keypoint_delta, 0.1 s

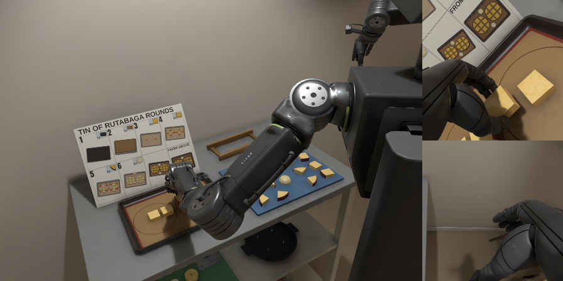R 493 352 1071, 0 100 0, 21 0 98, 81, tips 13 -10 103, 18 89 104, 3 90 105, -11 90 102, -24 88 86. L -148 733 840, 0 100 0, 38 0 -93, 31, tips 12 -18 104, 19 -62 105, 5 -61 105, -9 -36 47, -18 -35 43. Base. Camera 781, -3 51 86, 100 6 0

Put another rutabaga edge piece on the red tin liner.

R500500500 L501504500494499514505499486t501485497i499508498m500506498r500500500l500500500 B500500500
